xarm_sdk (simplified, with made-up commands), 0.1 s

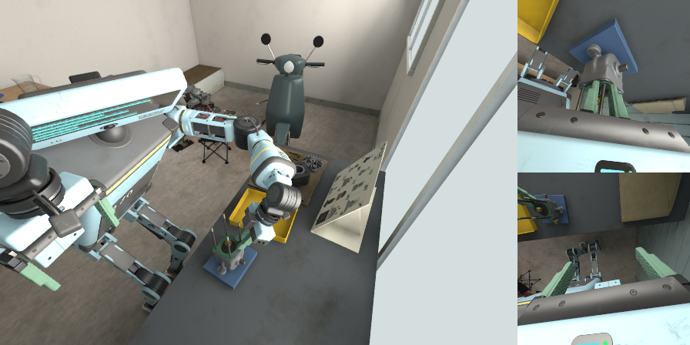R 335 -272 1125, 0 0 -100, 0 -100 0, 110. L 504 -26 854, -49 -31 -81, 55 -84 -1, 18. Base. Camera 677 -371 1484, -24 70 -67, 95 33 0
right.set_servo_cartesian([335.3, -272.1, 1125.4, -180.0, 0.0, 0.0])
right.set_gripper_position(850)
left.set_servo_cartesian([504.4, -26.2, 854.4, -179.4, 35.7, 33.4])
left.set_gripper_position(140)
base.move(0.0, 0.0, 0.0)

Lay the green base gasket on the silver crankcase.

right.set_servo_cartesian([335.6, -272.1, 1125.3, -180.0, 0.0, 0.0])
left.set_servo_cartesian([504.4, -26.2, 853.4, -179.5, 35.6, 33.4])
left.set_gripper_position(256)
base.move(0.0, 0.1, 0.0)
